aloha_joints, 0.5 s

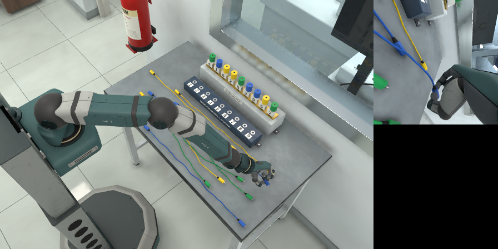R joints 44 82 62 -16 -48, 578 -530 856, -4 -59 -81, 99 -14 5, 2, tips 18 34 106, 18 59 108, 6 44 64. Torso joints 800. Base. Camera -37 -758 2125, 37 43 -82, 75 -66 -1
[0.776, 1.429, 1.090, -0.282, -0.843, 0.02, 0.018, 0.034, 0.106, 0.018, 0.059, 0.108, 0.006, 0.044, 0.064, 0.800, 0.000, 0.000, 0.000]

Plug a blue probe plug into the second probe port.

[0.655, 1.203, 1.395, -0.395, -0.475, 0.00, 0.018, 0.041, 0.103, 0.020, 0.051, 0.104, 0.006, 0.045, 0.063, 0.800, 0.000, 0.000, 0.000]
